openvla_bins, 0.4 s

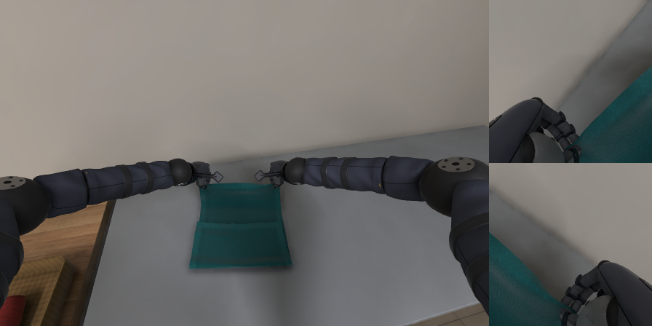R 110 77 811, -2 67 74, -15 -73 66, 2, tips 16 42 122, 21 59 125, 4 59 125, -12 53 122, -27 55 109. L -141 80 808, 2 67 74, -15 73 -66, 0, tips 17 -43 122, 21 -58 125, 4 -58 124, -13 -54 122, -28 -56 109. Base. Head 0 40. Camera 1464, 0 -77 -64

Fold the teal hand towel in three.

129 132 89 148 126 130 0 128 128 128 128 128 128 128 128 128 128 128 128 128 128 128 129 133 88 149 131 127 1 128 128 128 128 128 128 128 128 128 128 128 128 128 128 128 128 128 128 128 128
